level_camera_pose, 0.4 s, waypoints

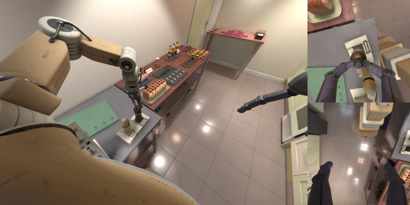R 324 237 148, 0 100 0, -87 0 50, 126, tips 0 -74 146, 0 74 147. L -106 498 411, -1 100 1, 64 1 -77, 16, tips 0 16 145, 0 -17 145. Base. Head 30 48. Camera 675, 0 75 67, 100 0 0
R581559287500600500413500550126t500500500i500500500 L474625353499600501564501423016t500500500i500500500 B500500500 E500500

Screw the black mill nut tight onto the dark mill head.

L474624353500600501568501427022t500504500i500496501
